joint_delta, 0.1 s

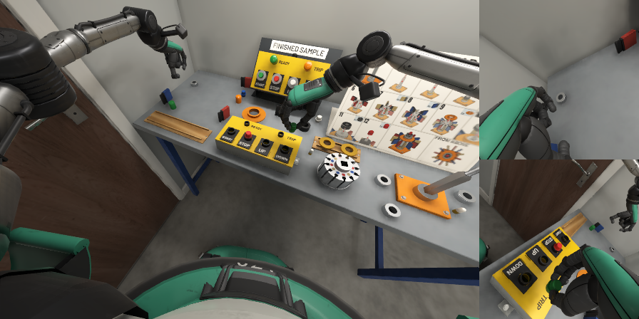R joints 93 47 -89 94 115 -62 -48, 496 -89 130, 0 1 -100, 4 100 1, 12, tips 15 32 124, 23 59 125, 6 60 125, -10 43 56, -22 42 51. L joints 100 34 -103 40 96 -49 7, 731 345 133, -1 1 -100, -100 0 1, 32, tips 15 -14 108, 16 -79 109, 6 -43 74, -10 -40 66, -21 -39 60. Torso joints 261. Base. Head 9 49. Camera 121 12 464, 56 10 -82, 15 -99 -2

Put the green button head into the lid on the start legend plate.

R507406489467474534560488t502515495i499492497m500492496r500500500l501500500 L498499500498501501498501t501500500i500500500m500500499r500500499l500500500 T501 B500500500 E500500
